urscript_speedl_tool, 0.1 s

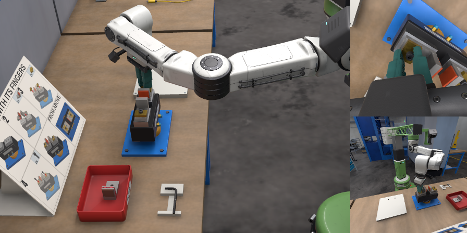R -169 962 1381, 0 100 0, 62 0 -79, 17. Base. Camera 1117, -5 62 78, 100 8 0

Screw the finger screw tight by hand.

speedl(in_tool([-0.007, -0.003, -0.008, 0.01, -0.02, -2.27]), a=5)
rq_move(208)
set_base([0.000, 0.000, 0.00])
